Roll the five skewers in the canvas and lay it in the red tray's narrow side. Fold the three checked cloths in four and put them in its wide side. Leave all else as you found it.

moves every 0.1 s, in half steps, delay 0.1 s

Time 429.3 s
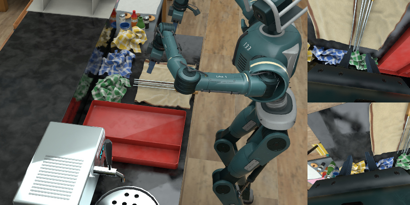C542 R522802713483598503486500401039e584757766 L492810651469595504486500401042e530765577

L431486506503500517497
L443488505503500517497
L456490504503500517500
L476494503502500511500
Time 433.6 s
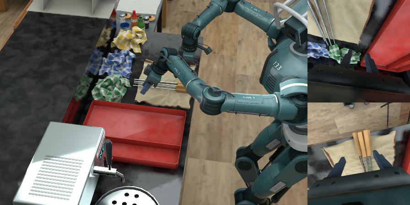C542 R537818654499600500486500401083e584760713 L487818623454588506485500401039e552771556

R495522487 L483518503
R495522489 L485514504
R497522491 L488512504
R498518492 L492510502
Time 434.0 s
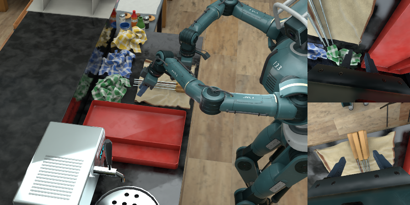C542 R536823650500600500486500401083e582762710 L484822624454589506485500401036e552774559

R499512494 L492508502
R499506497 L494504501
hold
hold
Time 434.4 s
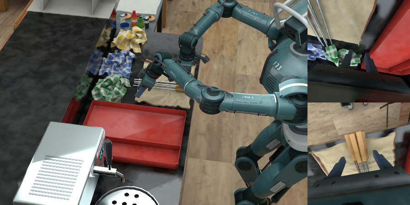C542 R535826649500600500486500401083e581764709 L482824624454589506486500401036e552775561

R500500500
R500502500500500500497 L500500500
R500508500
R498514499
R499520497
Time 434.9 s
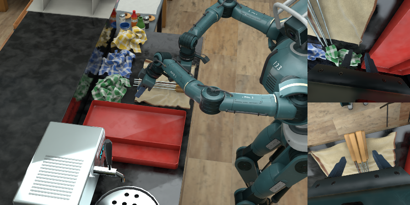C542 R535827649500600500486500401080e581764709 L482824624454588506485500401036e552775561

R499524497500500500497
R499526497e498506499
R499526497e496504495
R499522497
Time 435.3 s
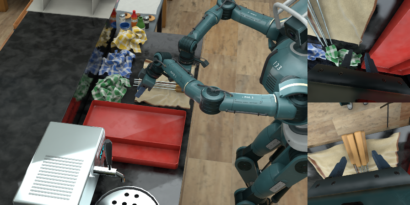C542 R535832648500600500486500401077e580766708 L482824624454588506485500401036e552775561

R501518498
R500508500
R500502500500500500497
hold
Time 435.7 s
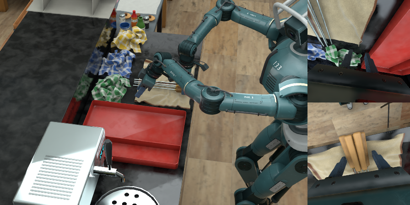C542 R535835648500600500486500401077e579767708 L482824624454588506485500401036e552775561

hold
hold
hold
R500500500500500500497
hold
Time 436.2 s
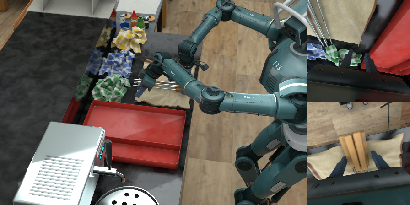C542 R535835648500600500486500401071e579767708 L482824624454588506485500401036e552775561

hold
hold
R500500500500500500497
hold
R500500500500500500497
